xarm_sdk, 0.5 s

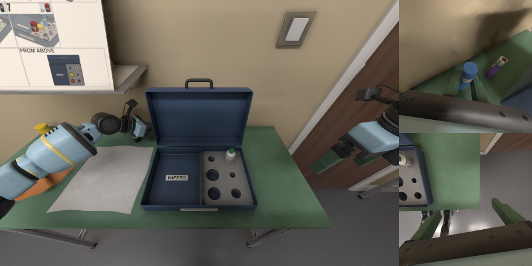R 391 -329 192, 8 3 -100, 18 -98 -1, 110. L 684 196 51, 57 -59 -57, -71 -70 1, 23. Base. Head 0 44. Camera 217 0 460, 72 0 -69, 0 -100 0
right.set_servo_cartesian([391.3, -329.4, 192.2, -179.3, -4.8, 10.3])
right.set_gripper_position(850)
left.set_servo_cartesian([683.8, 195.6, 50.7, 179.0, -55.2, -44.5])
left.set_gripper_position(177)
base.move(0.0, 0.0, 0.0)
head.move(0.1, 44.0)

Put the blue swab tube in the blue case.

right.set_servo_cartesian([391.0, -329.4, 192.4, -179.3, -4.9, 10.3])
left.set_servo_cartesian([596.9, 216.6, 95.9, 179.1, -55.1, -44.5])
left.set_gripper_position(135)
